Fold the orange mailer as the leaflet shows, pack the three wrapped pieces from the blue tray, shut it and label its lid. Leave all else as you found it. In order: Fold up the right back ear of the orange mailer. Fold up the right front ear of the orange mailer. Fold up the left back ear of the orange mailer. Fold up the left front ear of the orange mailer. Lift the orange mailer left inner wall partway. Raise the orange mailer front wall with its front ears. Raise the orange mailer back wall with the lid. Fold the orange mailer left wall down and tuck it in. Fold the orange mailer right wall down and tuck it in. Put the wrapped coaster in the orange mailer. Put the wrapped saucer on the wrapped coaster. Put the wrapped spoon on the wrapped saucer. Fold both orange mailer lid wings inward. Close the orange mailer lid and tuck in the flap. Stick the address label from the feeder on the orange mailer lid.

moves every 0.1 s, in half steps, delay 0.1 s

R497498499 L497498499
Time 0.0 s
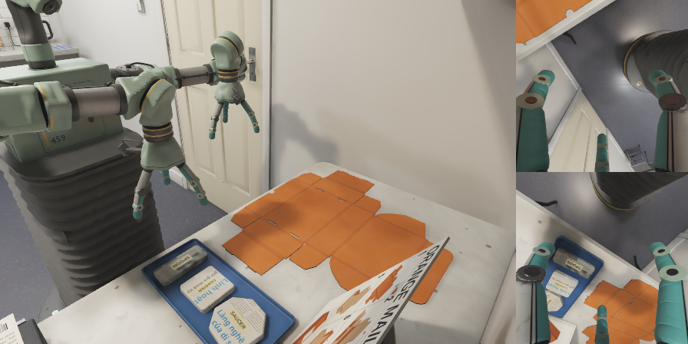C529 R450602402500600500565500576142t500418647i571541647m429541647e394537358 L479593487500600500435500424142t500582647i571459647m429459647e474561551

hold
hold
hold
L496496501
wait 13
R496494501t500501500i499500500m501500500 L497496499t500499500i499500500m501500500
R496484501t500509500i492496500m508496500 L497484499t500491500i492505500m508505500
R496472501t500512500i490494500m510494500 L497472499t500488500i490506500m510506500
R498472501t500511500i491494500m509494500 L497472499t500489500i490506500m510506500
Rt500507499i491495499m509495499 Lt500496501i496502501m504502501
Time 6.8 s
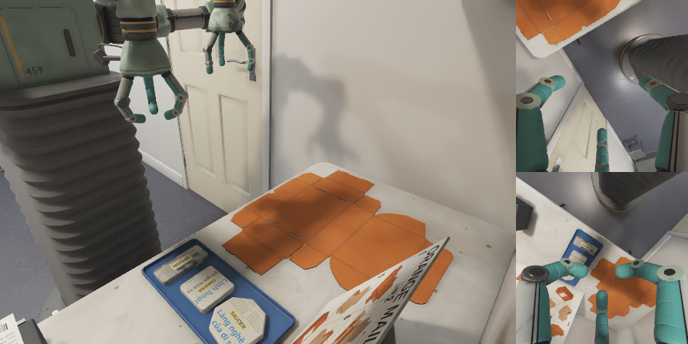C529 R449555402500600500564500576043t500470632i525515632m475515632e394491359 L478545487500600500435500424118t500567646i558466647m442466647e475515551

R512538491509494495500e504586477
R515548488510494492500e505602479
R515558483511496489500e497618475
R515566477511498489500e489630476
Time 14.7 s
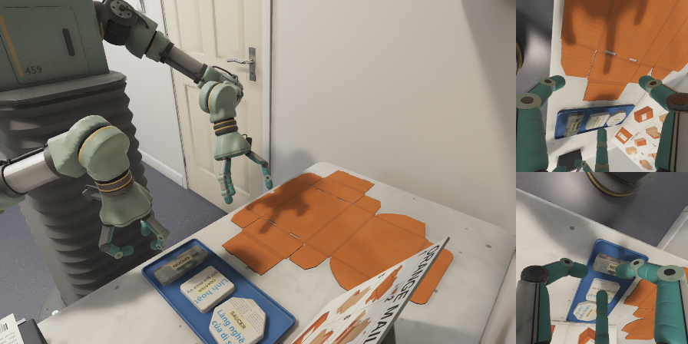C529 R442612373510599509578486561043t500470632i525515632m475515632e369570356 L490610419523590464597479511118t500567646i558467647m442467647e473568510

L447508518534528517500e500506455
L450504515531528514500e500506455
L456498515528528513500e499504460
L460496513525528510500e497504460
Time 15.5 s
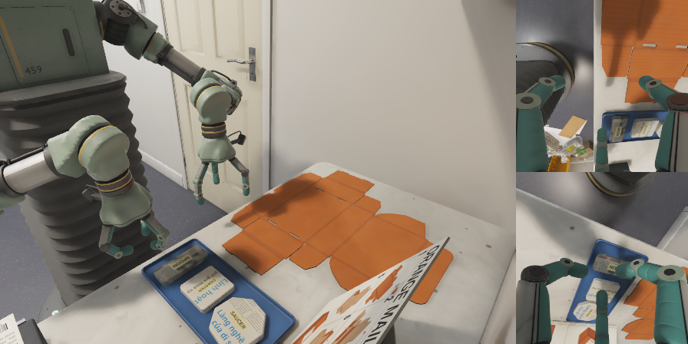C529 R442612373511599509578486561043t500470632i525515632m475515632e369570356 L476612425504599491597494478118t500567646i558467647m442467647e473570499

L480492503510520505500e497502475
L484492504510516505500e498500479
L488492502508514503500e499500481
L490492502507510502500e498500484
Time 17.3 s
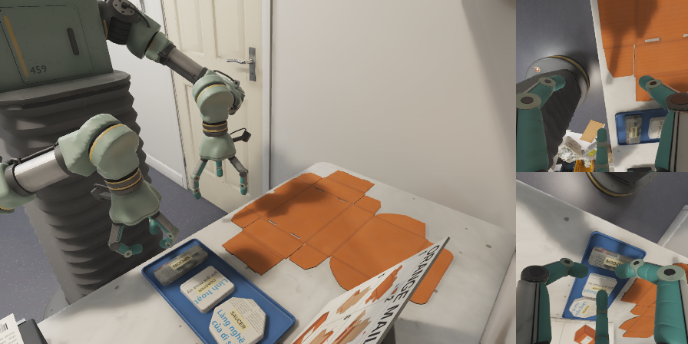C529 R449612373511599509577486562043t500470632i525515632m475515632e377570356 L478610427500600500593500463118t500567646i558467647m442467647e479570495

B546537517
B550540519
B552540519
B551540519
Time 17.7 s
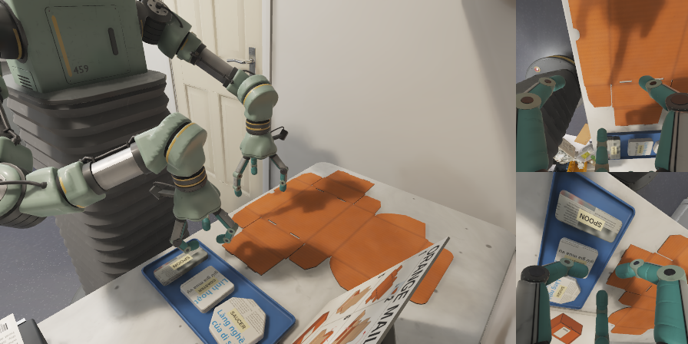C529 R479612378510599509574486566043t500470632i525515632m475515632e406570356 L504611433500600500595500468118t500567646i558467647m442467647e501570501

B548539518
B545536517
B539531515
B532525512
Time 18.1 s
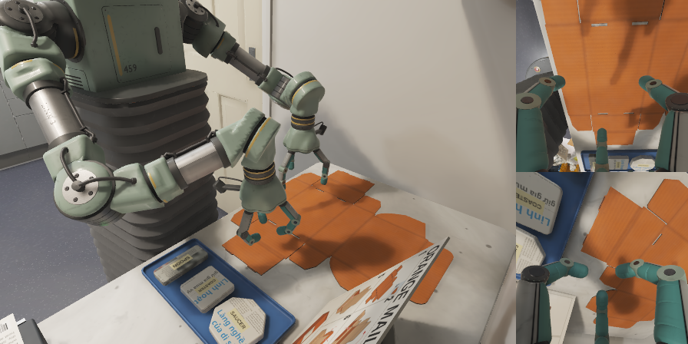C529 R509612384509599510571487569043t500470632i525515632m475515632e437570358 L532611440500600500596500473118t500567646i558467647m442467647e525569508

B523518509
B514510505
hold
hold
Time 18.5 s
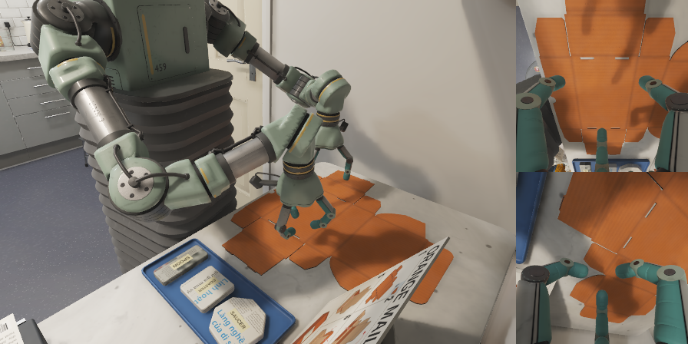C529 R525612388509599510569487571043t500470632i525515632m475515632e453570360 L546611445499600500597501475118t500567646i558467647m442467647e537569512

hold
hold
hold
hold
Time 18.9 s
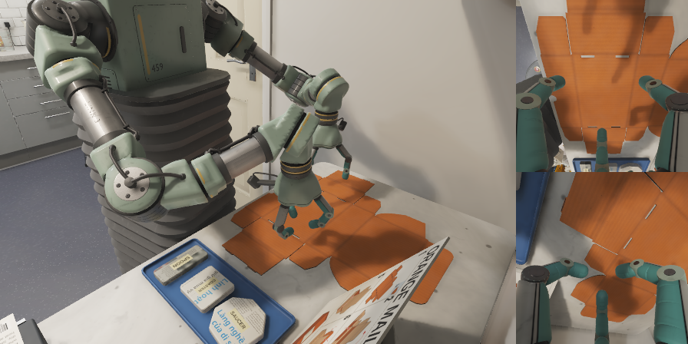C529 R523612387509599510569486571043t500470632i525515632m475515632e453570360 L545610444500600500597500475118t500567646i558467647m442467647e537569512

hold
hold
hold
R497518499 L497520499
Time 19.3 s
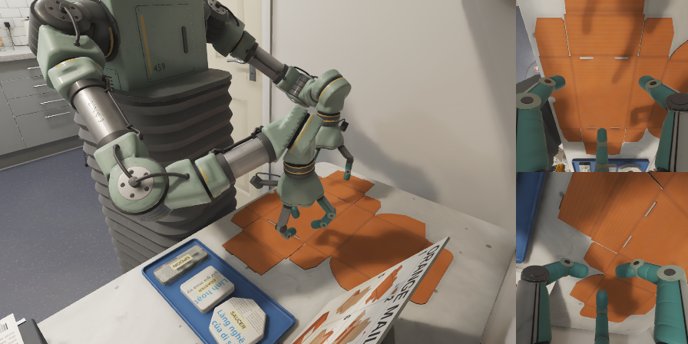C529 R524612387509599510569486571043t500470632i525515632m475515632e454570360 L546611444500600500597500475118t500567646i558467647m442467647e537570512

R499540496 L499544498
R499562496 L499568496
R498570494 L498576494
R499568496499500498500 L498580494e444562483
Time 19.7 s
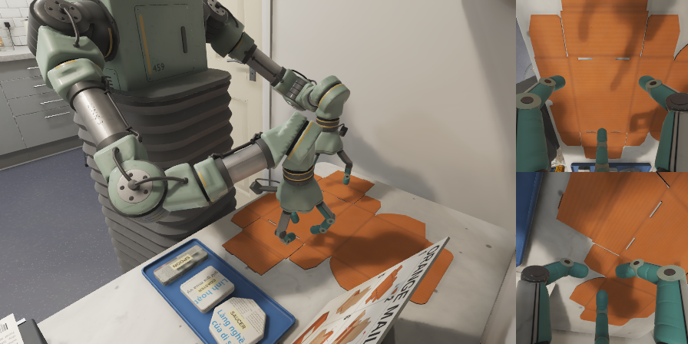C529 R524617387509599510569486571043t500470632i525515632m475515632e453573362 L546616444500600500597500475118t500567646i558467647m442467647e534573511

R499562496 L499578496e446558482
R497542497 L497564497e453548484
R497524499 L497550499
L498536501
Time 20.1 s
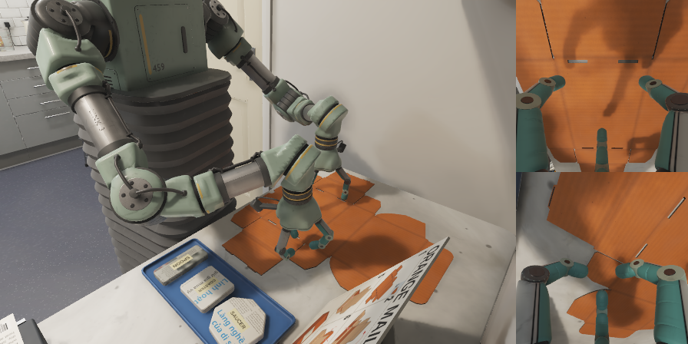C529 R524627386509599510569486571043t500470632i525515632m475515632e451578365 L546628443499600500597501475118t500567646i558467647m442467647e526582509

L498528501
L498518501
hold
hold
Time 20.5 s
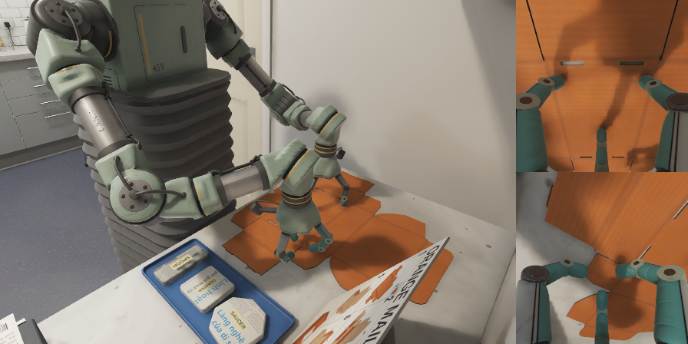C529 R524628386510599510569486571043t500470632i525515632m475515632e450578366 L546632443499600500597501475118t500567646i559466646m443466646e523584509

R500498500
hold
Lt500500501m499502501
Li498502502
Li498503502
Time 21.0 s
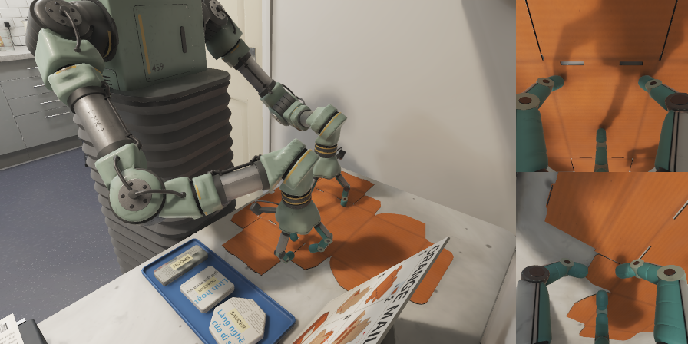C529 R524628386510599510569486571043t500470632i525515632m475515632e450578366 L546632443500600500597500475119t500567647i559465646m443465646e523584508

hold
R503498501 Lm498503501
Li497504501
Lt500501500
hold
Lm498503500
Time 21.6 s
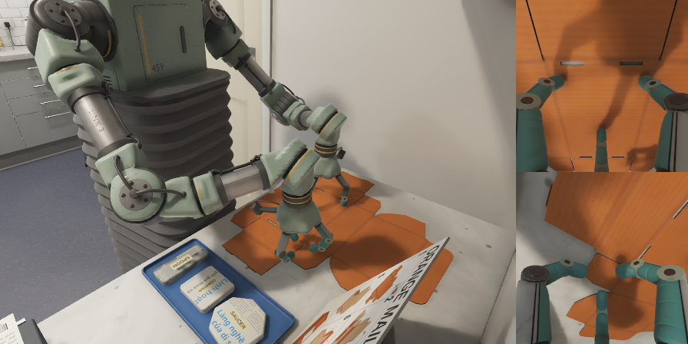C529 R525628386510599510569486571043t500470632i525515632m475515632e451578366 L546632443499600500597500475118t500567647i559465646m443466647e523584508

Li497504501
Li497505501m497504500
R501508502 Lt500501499
R501526504
R504538505
R504542505 Li496505501
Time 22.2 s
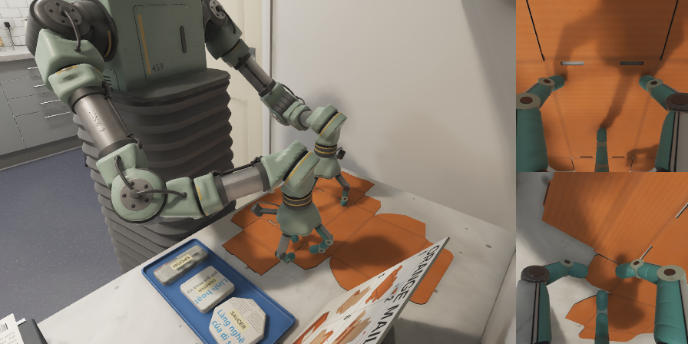C529 R525630386510599510569486571043t500470632i525515632m475515632e451578366 L546632443499600500597501475119t500568646i559466646m442466647e523584508

R507532506
R511520511 Lt500499500
R511504511506502493500 Lt500499501
R505490509516502485500 Li496506502
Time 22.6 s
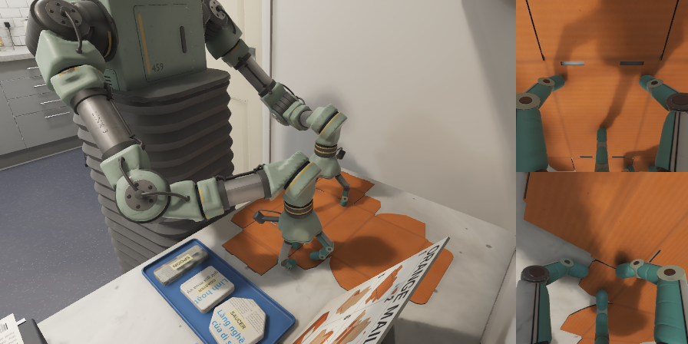C529 R526635387510599510569486571043t500470632i525515632m475515632e451580369 L546632443499600500597501475119t500568646i559466646m442466647e523584508

R502480506526500477500
R500478504532500471500e445524485
R499474503531500469500t500504499e443524486
R501474502530500471500e447524490 Li495506502
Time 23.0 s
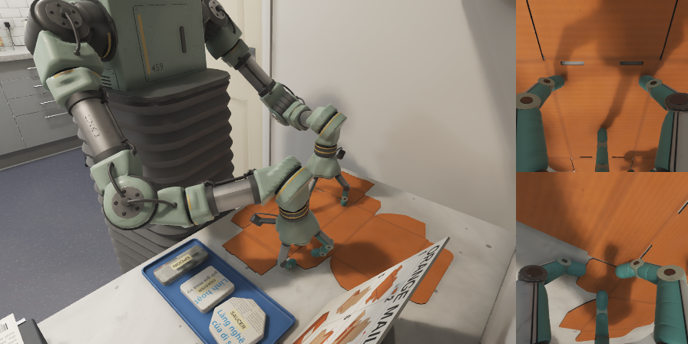C529 R526633388520596521567471568045t500467634i525515632m475515632e446582367 L546632443499600500597501475119t500567647i559466646m442467646e523584508

R501472504523500476500t500506498
R505470507
R507468512507500495500t500507498 Li495506502
R513466516497500503500 Lt500498501
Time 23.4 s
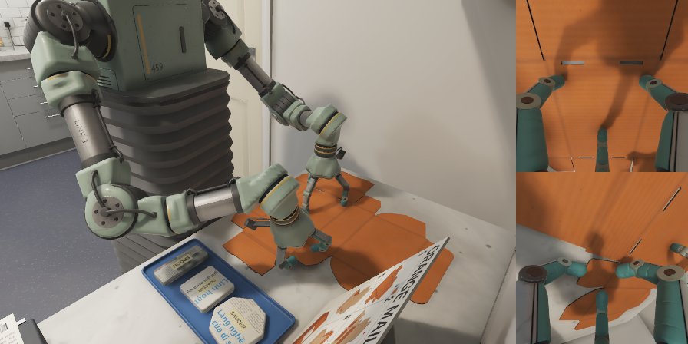C529 R526629388531590531563456565044t500468633i525515632m475515632e439585366 L546632443499600500597501476119t500568647i559466647m441467646e524584508

R517464521489500511500t500507498 Li494507502
R522464528483500517500 Li494507501
R526464533480500521500t500506499 Lt500498500
R529468536480500521500 Lm499502501
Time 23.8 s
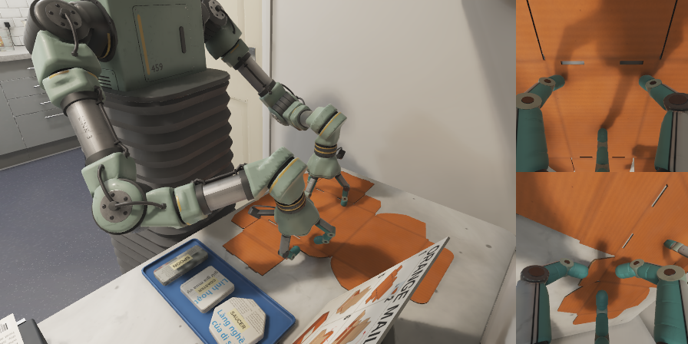C529 R528624389526593526565464567042t500471631i525515632m475515632e443582365 L546632443500600500597500476119t500568647i559466647m441467646e524584508

R532472539481500518500t500504501 Lm499501501
R536476542483500517500t500502502 Li493507501
R539482545486500514500t500500503
R539490545488500513500t500498503 Lt500497500m500501500
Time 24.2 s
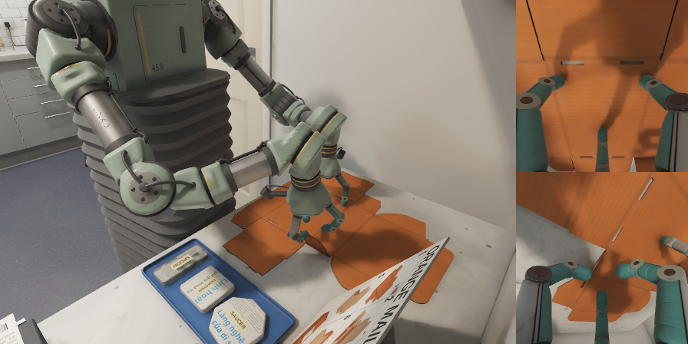C529 R533620394516597516568477570039t500476630i525515632m475515632e455576367 L546632443499600500597501476119t500567647i558467646m441467647e523584508

R540502547t500496504 Li494506502
R540516547t500495504 Lm500501500
R540528547501500497500t500494505
R540536547508500493500t500492506 Lm501501501
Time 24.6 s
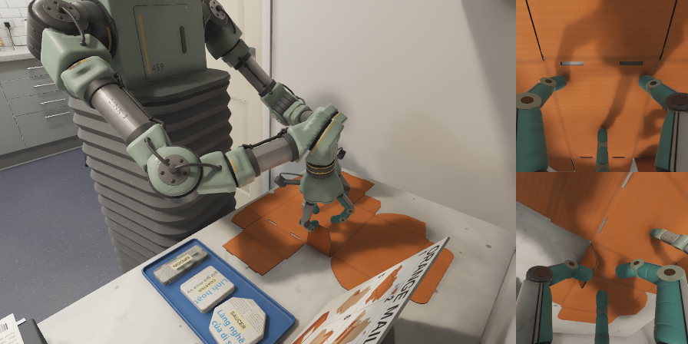C529 R539619401512599512569483571038t500477629i525515632m475515632e465571374 L546632443499600500597501475117t500567646i557468646m441467646e524584508

R538546543511500489500t500491506
R539542541514500486500t500496501 Li496504502m501501501
R532546533510500487500
R523548527507500491500
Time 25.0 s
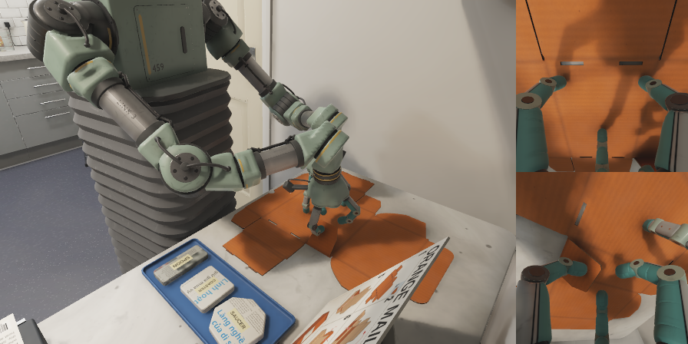C529 R545626407516597517568476570044t500468635i525515632m475515632e468573381 L546632443499600500597501476117t500566646i557468647m441467647e524584508

R515538518504500494500t500501499 Lt500499501m502501501
R509524512
R500498504500500500500t500502498 Li497503502
R489466500497500503500 Li497503501
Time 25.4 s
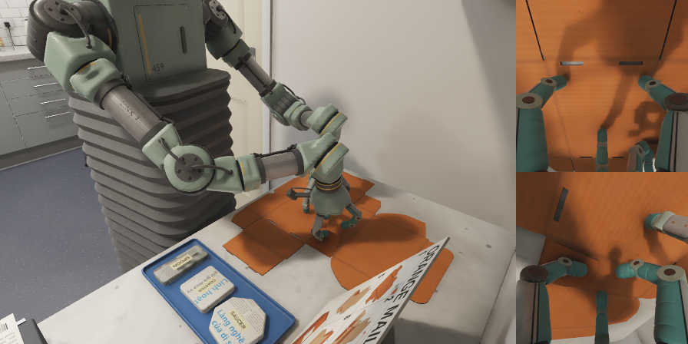C529 R548631410519596519567473569044t500468633i525515632m475515632e468575385 L546632443499600500597501476117t500566647i557468647m441467647e524584508

R467438504494500507500
R439418515492500507500t500501500
R409418525490500508500 Li497502501
R382430526489500511500e460510451 Lm502501500
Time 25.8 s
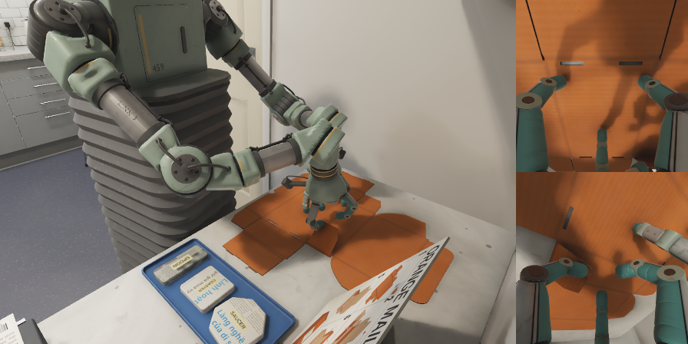C529 R543623412516597517568477570043t500470633i525515632m475515632e467574382 L546632443499600500597501476117t500566647i557468647m441466647e524584508

R363452517491500510500e445514442 Li498502501
R351480502491500510500e429520433 Lt500500499m503501500
R345504493e414526433 Lt500500499
R343524494496500506500e404532441 Li498501501
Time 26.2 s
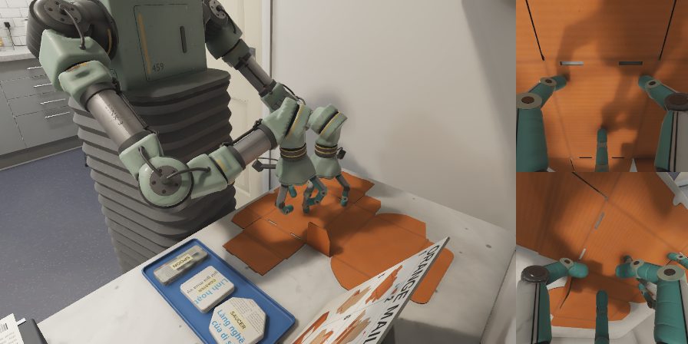C529 R523616414513599512569483571043t500470633i525515632m475515632e459577374 L546632443500600501597501476117t500566646i557468647m441466646e524584508

R349538509498500505500e402538458 Lt500500501
R358552527e405548483 Li498501501m503502501
R378554539e415550503
R402550540
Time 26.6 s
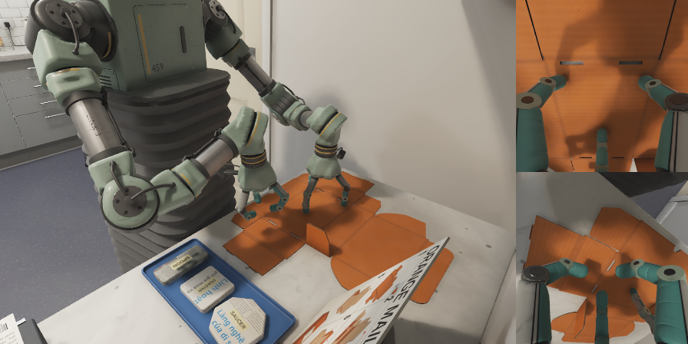C529 R500622415511599510569485571043t500470633i525515632m475515632e445582366 L546632443500600501597500476117t500566647i558468647m442466646e524584508

R431536533 Li498500501m503501502
R460522520
Lt500501500
Li498500501
